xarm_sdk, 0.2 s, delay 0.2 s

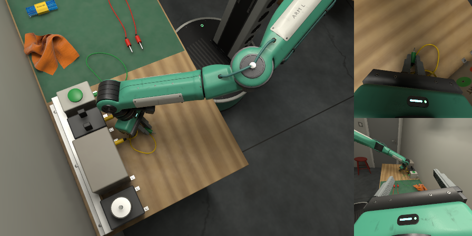R 411 -430 1217, 55 83 -8, 79 -48 38, 110. L 680 229 817, -25 44 -86, 87 49 0, 12. Base. Camera 831 419 1706, -27 -17 -95, -77 63 11
right.set_servo_cartesian([410.6, -430.2, 1217.2, 101.7, -67.0, 135.8])
right.set_gripper_position(850)
left.set_servo_cartesian([680.0, 228.5, 816.5, -179.9, -30.4, 119.1])
left.set_gripper_position(90)
base.move(0.0, 0.0, 0.0)

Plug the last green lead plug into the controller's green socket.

right.set_servo_cartesian([410.5, -430.0, 1217.5, 101.6, -67.0, 135.9])
left.set_servo_cartesian([689.2, 233.2, 837.2, -179.8, -30.4, 96.9])
left.set_gripper_position(0)
base.move(0.1, 0.0, 0.0)
